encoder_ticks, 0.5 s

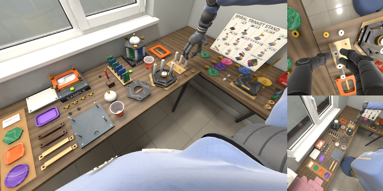R joints 120 56 -132 97 -70 18 30, 757 -497 125, -1 7 -100, -13 99 7, 25, tips 0 -25 177, 15 23 178, -15 23 178. Torso joints 605. Base. Camera 126 -21 648, 55 -10 -83, -19 -98 0
3418,2684,551,3151,1247,2249,2393,25,0,-25,177,15,23,178,-15,23,178,605,0,0,2048

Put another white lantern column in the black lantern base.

3385,2688,572,3146,1251,2231,2391,26,0,-25,177,15,23,178,-15,23,178,604,0,0,2048
